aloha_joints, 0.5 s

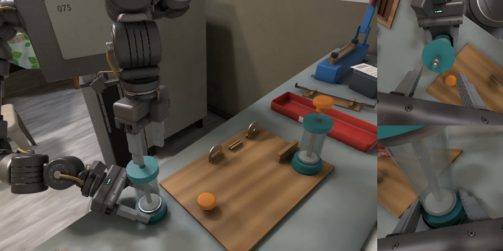R joints 30 19 -41 98 -38 -23 -139, 561 25 28, 46 80 -39, 87 -50 0, 67. L joints 123 2 -128 91 -49 27 -136, 564 46 193, 10 -6 -99, -68 73 -11, 62. Torso joints 711. Camera 988 -2 544, -78 25 -58, 34 94 -5
[2.149, 0.028, -2.232, 1.588, -0.849, 0.472, -2.374, 0.56, 0.516, 0.330, -0.723, 1.718, -0.664, -0.398, -2.418, 0.61, 0.711]

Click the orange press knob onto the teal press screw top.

[1.952, 0.346, -2.132, 1.932, -0.821, -0.205, -1.421, 0.56, 0.515, 0.330, -0.723, 1.719, -0.662, -0.398, -2.421, 0.55, 0.711]
